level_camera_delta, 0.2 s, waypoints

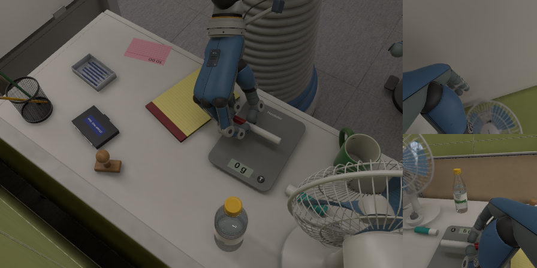R 92 764 464, 43 83 -35, -62 -1 -78, 0, tips 30 56 176, 34 89 178, 11 72 101, -18 68 90. L 417 538 419, -66 -4 -75, -73 -23 65, 154, tips 26 17 196, 37 -167 199, 7 -168 200, -22 -169 194. Camera 826, -2 86 50, 100 3 0

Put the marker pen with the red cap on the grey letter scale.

R540515530500502499500t501508497i501493497m500499500r500499501 L501500500500500500500
